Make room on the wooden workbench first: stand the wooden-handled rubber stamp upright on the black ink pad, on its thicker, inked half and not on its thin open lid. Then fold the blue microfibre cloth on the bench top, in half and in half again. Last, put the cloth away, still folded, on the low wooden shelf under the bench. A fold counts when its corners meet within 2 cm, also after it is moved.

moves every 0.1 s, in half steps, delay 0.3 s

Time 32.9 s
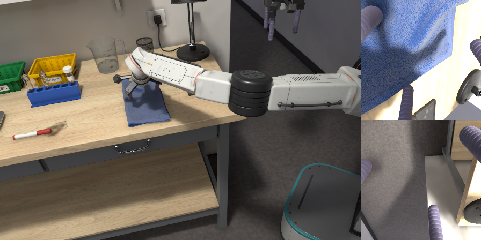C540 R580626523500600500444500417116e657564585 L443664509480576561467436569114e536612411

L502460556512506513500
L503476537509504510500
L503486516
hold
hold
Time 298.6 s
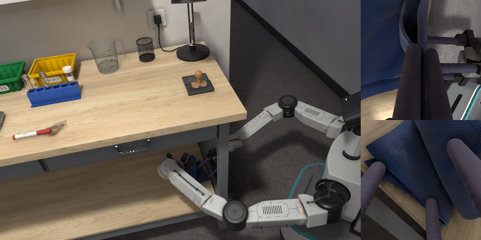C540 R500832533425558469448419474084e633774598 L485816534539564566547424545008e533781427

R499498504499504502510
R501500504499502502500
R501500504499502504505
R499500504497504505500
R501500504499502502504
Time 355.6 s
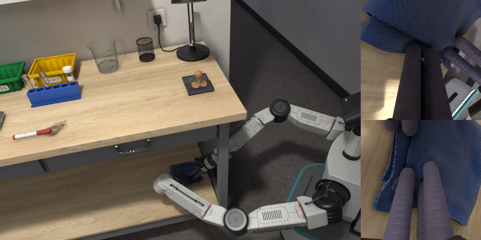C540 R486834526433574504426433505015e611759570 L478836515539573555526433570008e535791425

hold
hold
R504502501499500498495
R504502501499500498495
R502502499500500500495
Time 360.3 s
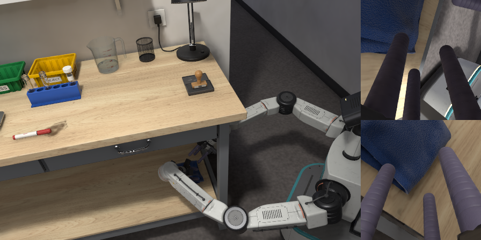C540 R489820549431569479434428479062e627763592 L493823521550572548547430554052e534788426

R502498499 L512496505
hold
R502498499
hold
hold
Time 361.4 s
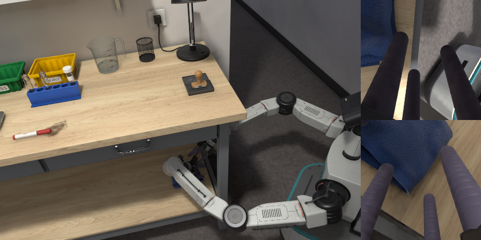C540 R489823549430569479434427481063e626764591 L501823525557570543556429542045e534789429

R498526499 L506526506
R499518498 L503520503
R500512500 L502514501
R502510499501500502491 L502510499500500500491
R504508501 L499506498
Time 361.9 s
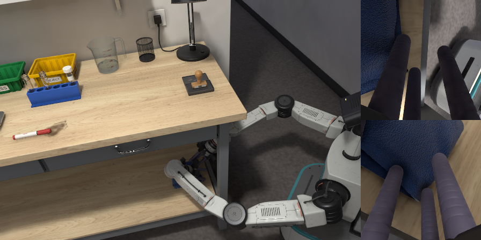C540 R487832548428567483435426485043e624768590 L503833527560569539558428538040e535793434

R505506503500500500483 L499504498498500501484
R505506503 L499506498
R504502501500500500491 L498502499500500500492
R504504501 L498504499
R502504501500500500492 L499502498500500500494
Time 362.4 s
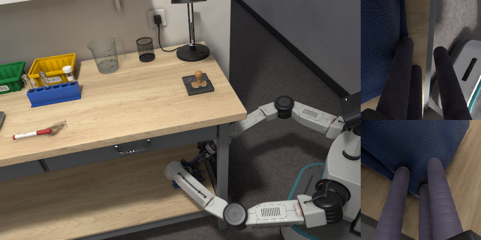C540 R488835548427567483435425485026e625769590 L503836527560569539558428538023e536794434

R505504503 L499504496
R505504503
hold
hold
R502502501501500498495 L499504498498500501490
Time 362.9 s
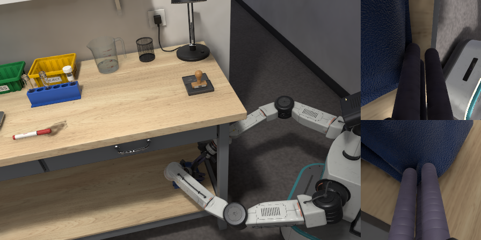C540 R489836548427566482435425485009e625769591 L503837527561569540558428537009e536795435

R502504501501500498495
R501504502500502500495
Re502512501
hold
hold
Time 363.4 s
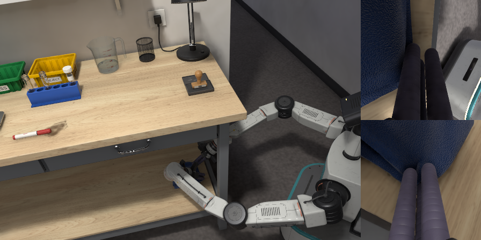C540 R489836548428567482435426484009e625769591 L502837527561569540558427537009e536795435

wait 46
R500502500 L501502498
R500496500 L499496498
R498490501 L499490496
R498484501 L498482499
R498478499 L498476499
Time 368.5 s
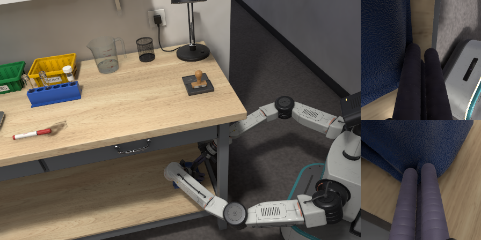C540 R489836548427566483435425485008e625770591 L502837527561569540558428538008e536795435

R498476499 L498474501
R498478499 L498476499
R498478499 L498480499
R498482499 L498484499
R498488501 L500488500
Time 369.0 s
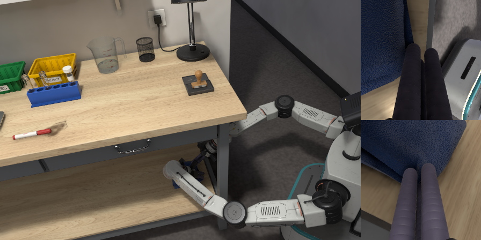C540 R488832549428567483435426485008e625768591 L501833526561569539558428538008e535792435

R500496500
hold
R502498499
hold
hold
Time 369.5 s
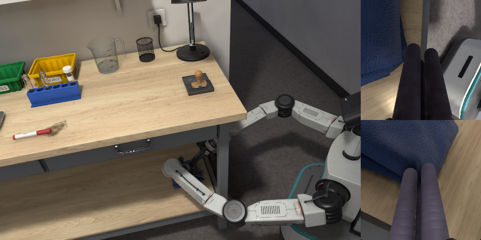C540 R487829548427567483435426485008e625767590 L501829526561569539558428538008e535790435

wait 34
L502496499501500502517
L502494499501500502537e502510506
L500494500e502506508
hold
L502496499
L502496501
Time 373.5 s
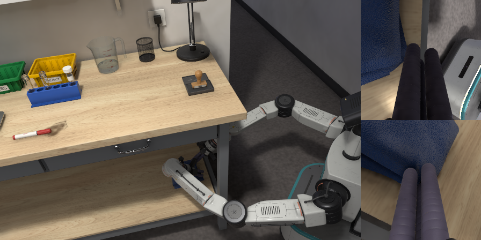C540 R487829548427567483435425485008e625767590 L501829526560570539558428538015e535791435

L502496506502498501500
L502498514504494505506
L502498520506492506500
L501498525509490508500
L501504518506492506500
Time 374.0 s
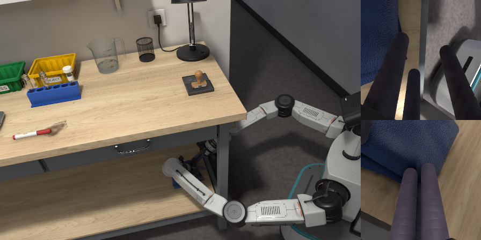C540 R487829548427567483435425485008e625767590 L501828527560569540558428538045e535791435

L503510510503496503500
L501514504
L500512500
L502510499
L502512499
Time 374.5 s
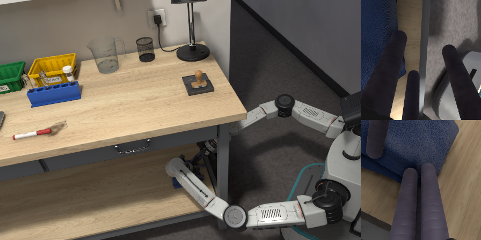C540 R487829548427567483435425485008e625767590 L501830532553570547560429538051e535794431

L502512499
L502510499
hold
hold
L498502501499500502493
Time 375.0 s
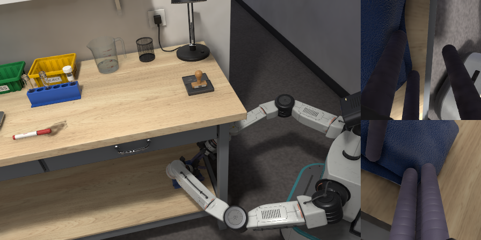C540 R487829548427567483435426485008e625767590 L501834532553570548560429538051e536796431

L497504503501500502486
L495504504
L495502504500500500493
L495502504501500502500
L494502502501500502493
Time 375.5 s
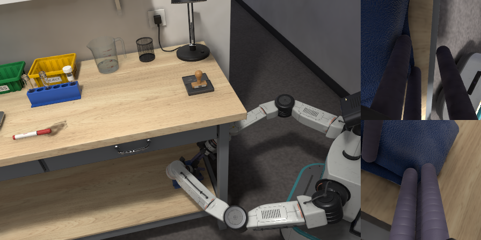C540 R487829548427567483435426485008e625767590 L500835532553570548560429537037e536796432

L494502502502500501500
L495502504503500503492
L495502504
L497502503503500503485
L495502504503500503500e506514505
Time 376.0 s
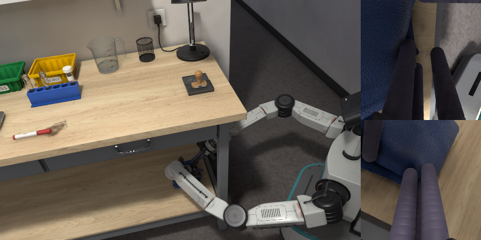C540 R487829548427567483435425485008e625767590 L499836533552570549561429536018e536796433

L494502502503498503500e503512503
L498502501503500503500
L500498500
L501494502
L501486502
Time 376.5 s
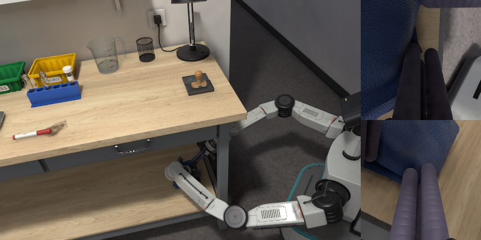C540 R487829548427567483435425485008e625767590 L497836534550570551563430534008e536797434

L500476500
L500472500
L502474499
L502480499
hold
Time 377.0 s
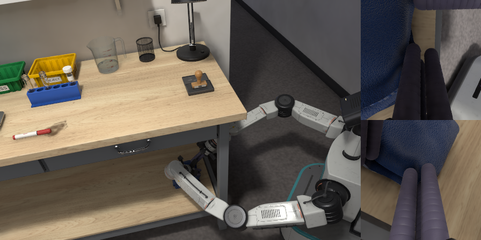C540 R487829548427567483435425485008e625767590 L497833534550570551563430534008e536796433

hold
hold
L502496499
hold
hold
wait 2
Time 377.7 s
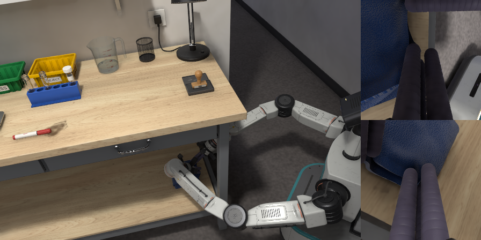C540 R487829548427567483435425485008e625767590 L497830534550570551563430534008e536794433

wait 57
R500496500 L500496500500498500500
R498490499 L494488500500496500500
R493482498 L489478497500494500500
R487474498 L482470495500492500500
R484470496 L477466494500490500500
R482468495 L475464493500488500500
R480466496 L475462493500488500500e499490498
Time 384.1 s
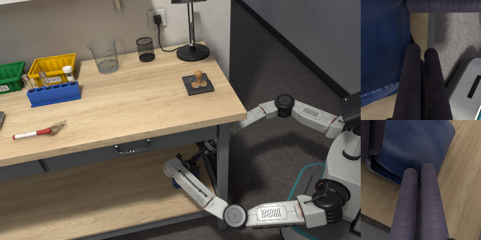C540 R486827548427567483435425485008e624766590 L495827533548570553562430536008e535793432

R478464496 L473464494500488500500e501492502
R477466494 L473466494500488500500
R475468495 L470464492501488502500
R473468494 L469468493501488502500
R471470494 L467472493500488500500
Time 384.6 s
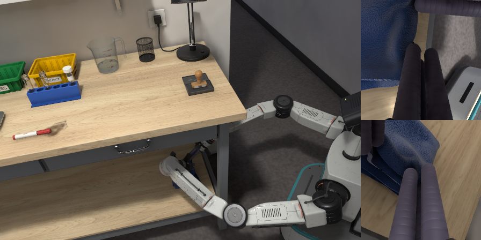C540 R480818547428567483435426485008e621764585 L488818532542570558557430543008e534789431

R469474493 L466474492500488500500
R467478493 L464476492500488500500
R467478493 L464478492500490500500
R472482496 L471482494499492502500
R480486496 L477486494499492502500
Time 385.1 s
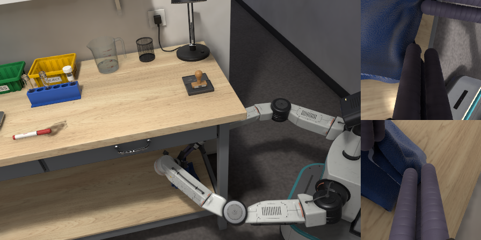C540 R472811545428567483435426485008e615763577 L478811529535570562552430549008e534784432

R489490499 L486492496
hold
R502498501
hold
hold
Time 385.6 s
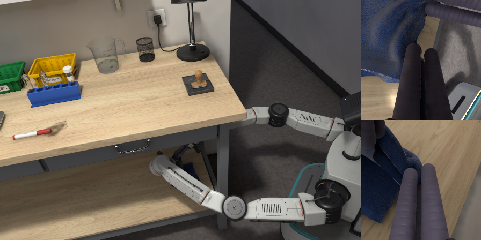C540 R466808544428567483435426485008e610764567 L472808528531570564549430552008e533780435

hold
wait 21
R498490499499500504500 L498492501500496500500
R494484500498500507500 L492486500500492500500
R491480499499500511500 L488480502500488500500
R487478500498500513500 L484478503500484500500
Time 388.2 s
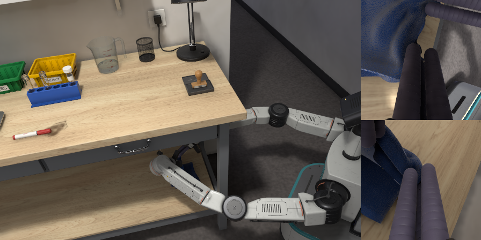C540 R466808544427566483435425485008e610764568 L472807528531570564549430552008e533780435

R485478500496500514500 L482478501501484502500
R484480501496500516500 L480480502501482502500
R483482499497500518500 L480484502500482500500e499502498
R482482497496500516500 L480484502500482500500e500504500
R485486498496500514500 L482488503500484500500
